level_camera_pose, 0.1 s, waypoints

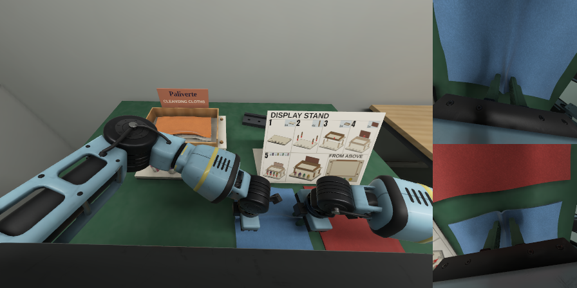R 289 556 147, 0 100 0, -1 0 -100, 20. L 95 556 149, -1 100 0, -1 0 -100, 20. Base. Camera 1371, 0 74 67, 100 0 0
R572639287500600500499500400020 L524639287499600500499500400020 B500500500

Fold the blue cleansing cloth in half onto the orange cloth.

R573640287500600500499500400013 L524639287499600500499500400013
